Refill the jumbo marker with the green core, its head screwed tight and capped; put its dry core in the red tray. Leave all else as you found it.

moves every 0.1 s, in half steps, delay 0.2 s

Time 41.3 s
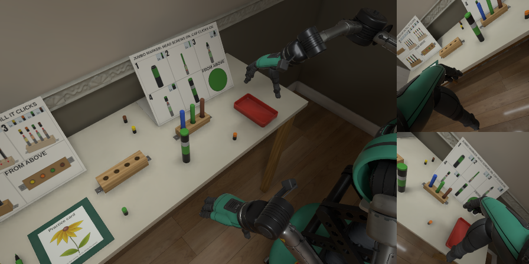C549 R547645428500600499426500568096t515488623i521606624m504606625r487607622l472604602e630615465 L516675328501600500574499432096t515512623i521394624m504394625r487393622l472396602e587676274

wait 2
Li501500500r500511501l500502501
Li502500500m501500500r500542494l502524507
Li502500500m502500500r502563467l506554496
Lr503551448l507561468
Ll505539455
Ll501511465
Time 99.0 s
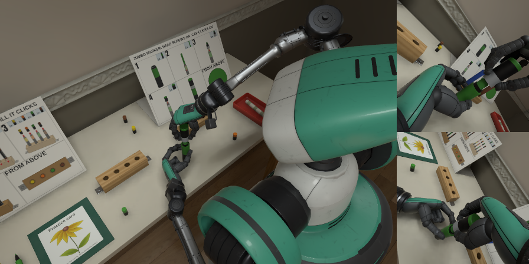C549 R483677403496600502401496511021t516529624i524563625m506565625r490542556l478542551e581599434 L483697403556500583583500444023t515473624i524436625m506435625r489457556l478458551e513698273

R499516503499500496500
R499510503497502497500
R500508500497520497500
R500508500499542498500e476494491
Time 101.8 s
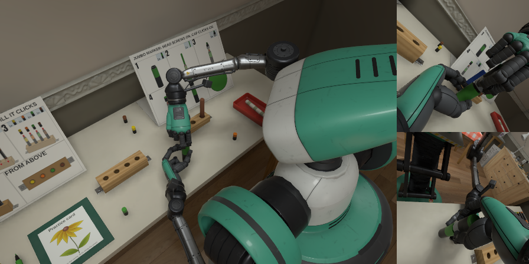C549 R483683404500600501499501400021t516528624i524563624m505564624r490543556l478542551e561624432 L483697403556500583583500444022t516473624i524435625m506435625r489457556l478458551e513698273

R501506497499592503500
R502506499498564501500t501521493i498490497m500491496
R500506500498532501500t501507498i499497499m500496499
R500506500500508500500t501499500i500501500m500499500
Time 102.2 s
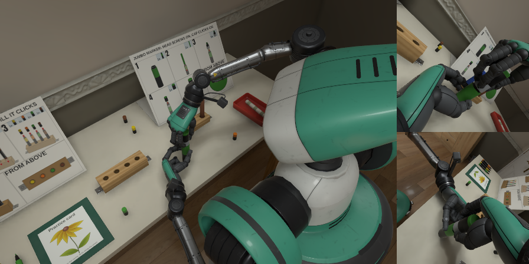C549 R483683403500600501429501430021t515528624i524563624m505565624r490543556l478542551e577614438 L483697403556500583583500444022t516473624i524435625m506435625r489457556l478458551e513698273

R500506500500482500500t501499500i500502500m500501500
R501506502500458500500t501499500i500502500m500502500
R499504503499424498500t501499500i500503500m500503500
R499500503499396498500t500495500i500505500m500505500r500499501l500499501
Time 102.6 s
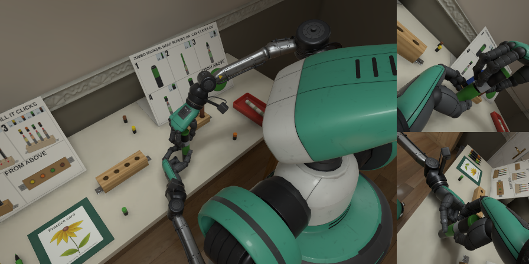C549 R483683403500600500423500437024t515525624i524564624m505565624r490543556l478542551e578612437 L483697403556500583583500444022t515473624i524436625m506435625r489457556l478458551e513698273

R498498501497384499500i500506500m501505500r500500503
R497498499497380499500t499497500i500504501m501503501r500499504l501498505
R497498499497380499500r500497505l500499503
R497498499499380498500t499501500r500498506l501499506
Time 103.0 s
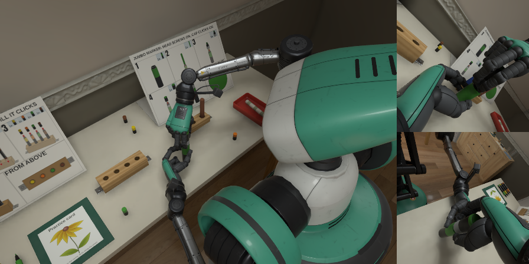C549 R483684404500600501478501402033t516522624i524569624m505571624r490542557l478541551e566623435 L483697403556500583583500444022t516473624i524436625m506436624r489457556l478458551e513698273

R497498499502380499500r500499505l500499504
R497498499502380499500l501499504
R498496501501380497500r500500502l500500502
R498496501501380497500l500500501
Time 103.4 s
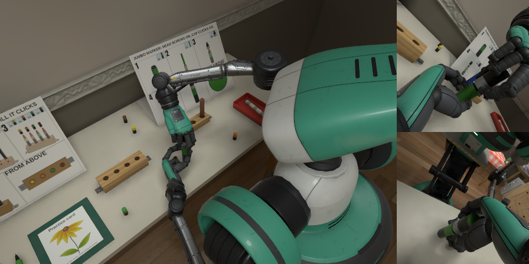C549 R483684404499600499560500420035t515522624i524571625m506572625r490540564l479540558e546626422 L483697403556500583583500444022t516473624i524436625m506436624r489457556l478458551e513698273

R500498500502380499500i500501500e476466466
R501498502504380499500
R501498502504380499500e508476506
R500500500501380497500e519502525
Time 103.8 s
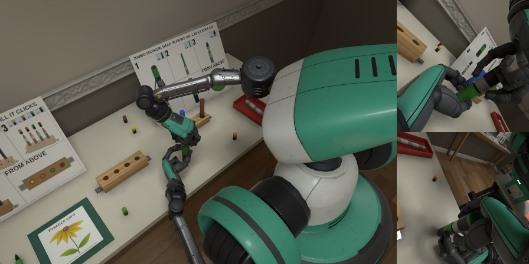C549 R483683403499600499600501494035t515522624i524571625m506572625r490540566l478539559e538623411 L483697403556500583583500444022t516473624i524436625m506436624r489457556l478458551e513698273

R498498501500380500500
R498498501500380500500e537440528
R501498502500380500500e542422524
R503500501499382498500e555450539
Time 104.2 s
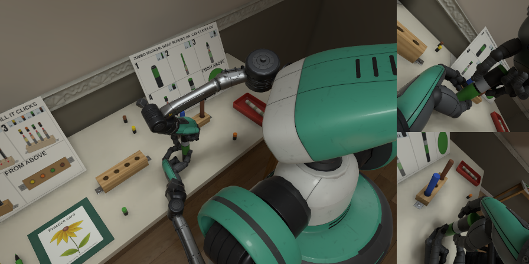C549 R483683404500600500569500572035t515522624i524572625m506572625r490540566l478539559e541619415 L483697403556500583583500444022t516473624i524436625m506436624r489457556l478458551e513698273

R502498499500382500500
R500500500500382500500
R500498500498382501500
R502500499497382499500
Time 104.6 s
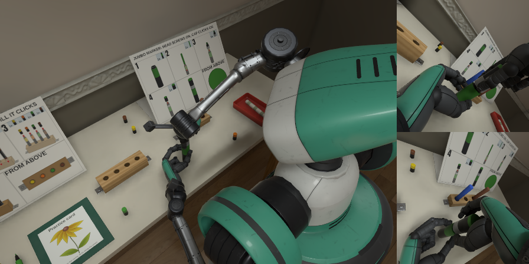C549 R483683404500600500490500599035t515522624i524572625m506572625r490540566l478539559e552608423 L483697403556500583583500444022t516473624i524436625m506435625r489457556l478458551e513698273

R502500499497380499500
R500500500498386501500t500502500i500497500m500497500
R499498503499410503500t500504500i500495500m500495500
R499498503499440503500t500504500i500495500m500495500
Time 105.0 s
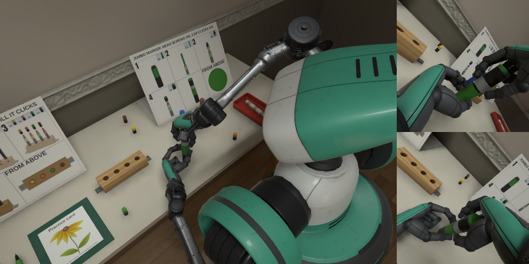C549 R483683403501600500417501556035t515522624i524572625m506572625r490540566l478539559e571606433 L483697403556500583583500444022t516473624i524436625m506435625r489457556l478458551e513698273

R497500503498470501500t500504500i500495500m500495500
R499500503t500504500i500495500m500499500
Rt500499500i500495500
R501500502498500501500t500501500i500499500m500498500
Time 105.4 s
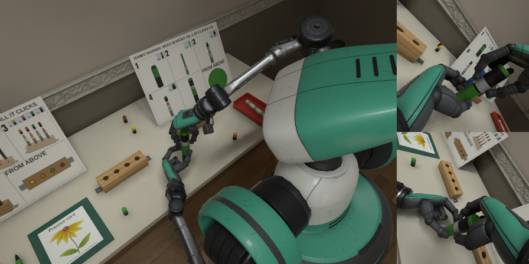C549 R483683403500600501401500512026t515526624i524567625m506567626r490540566l478539559e580608437 L483697403556500583583500444022t516473624i524436625m506436625r489457556l478458551e513698273

Rt501511497i499495498m500492497r500500499l501500499
Rt502521494i498491497m500489496r500500497l501500497
Ri498490497
Rt501520494m499490496r500500497l501500497
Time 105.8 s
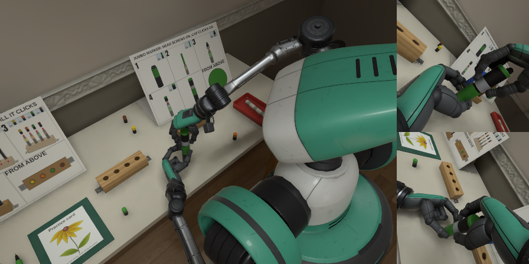C549 R483683404499600500401499511024t515526624i524565626m506566626r490540566l479539559e580608437 L483697403556500583583500444022t516473624i524436625m506436625r489457556l478458551e513698273

R498500501500512500500t501520494i499490497m499489496r500500497l501500498
R498500501500530500500t501521494i499489497r500500497l500500498e483492493
R500500500500558500500r500500497l500500498
R498500501502590499500t501522493m500489496r500500497l500500498
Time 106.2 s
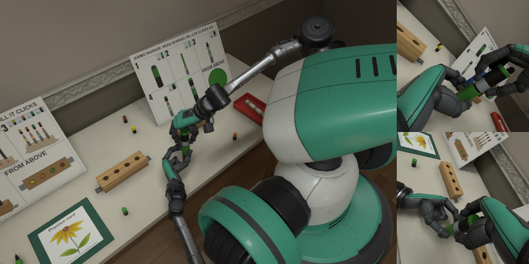C549 R483683404499600500401499514022t516528624i524564625m506565625r490540562l479539556e580608437 L483697403556500583583500444022t516473624i524435625m506435625r489457556l478458551e513698273

R498500501502612499500t502524492i498489496m500488495l500501498e417492466
R496500501502620499500t502526490i497488495m500486494r500501498l500501498
R499500503502620499500t503527490
R499500503502620499500i498488496l500501499
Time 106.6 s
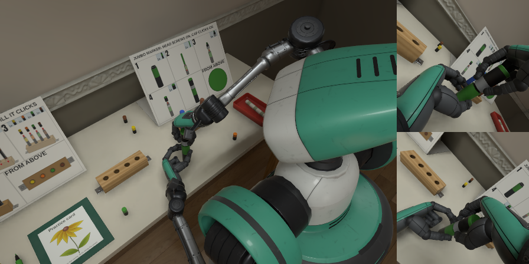C549 R483683404500600500425500566021t515528624i524563625m506565625r491540559l479540553e569606433 L483697403556500583583500444022t516473624i524435625m506435625r489457556l478458551e513698273

R499498503502620499500r499501499
R498498501502620499500e427528446
R500498500502620499500
R499498498500620500500r500501499l500501499e453564465
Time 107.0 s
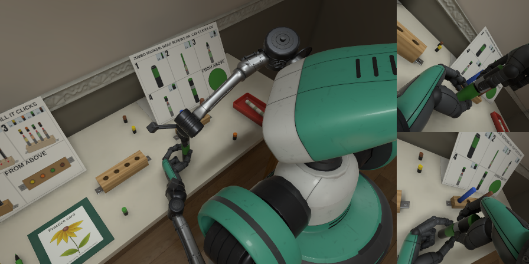C549 R483683404499600500502500600021t515528624i524563625m506565625r490541557l479541552e551610422 L483697403556500583583500444022t516473624i524435625m506435625r489457556l478458551e513698273

R500498500500620500500e462554468
R503500501500620500500e470520466
R503500501502618499500e478506471
R500498500501618502500
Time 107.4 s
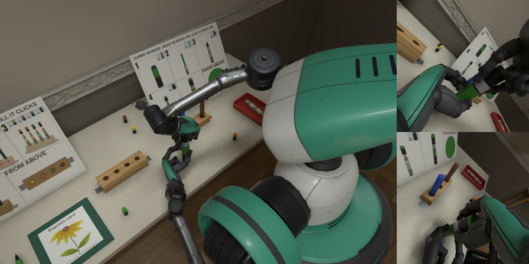C549 R483683404500600500578500563021t515528624i524563625m507565625r490542556l478542551e540620414 L483697403556500583583500444022t515473624i524436625m506435625r489457556l478458551e513698273

R500498500501618502500
R500500500501620502500e523534530
R503500501500620500500
R503500501500618500500e555506560
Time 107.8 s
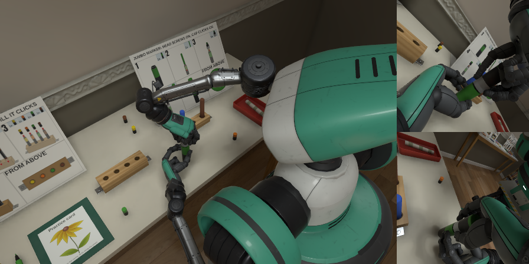C549 R483683404500600500598500482021t515528624i524563625m507565625r490542556l478542551e538623412 L483697403556500583583500444022t516473624i524436625m507436625r489457556l478458551e513698273

R502500499501618502500
R501500497501620502500
R502500499499620503500
R500502500499620503500
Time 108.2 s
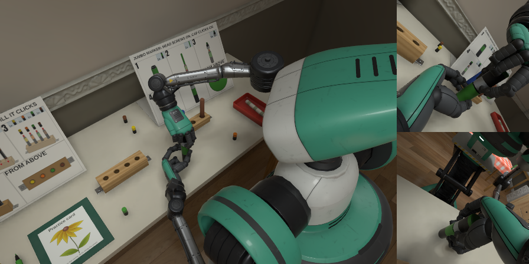C549 R483684404501600501551500414021t515528624i525563625m507565625r490542556l478542551e548626423 L483697403556500583583500444022t516473624i524435625m507435625r489457556l478458551e513698273

R500502500501620502500
R501502497501620502500
R501502497501604504500e576442519
R501500497501576504500
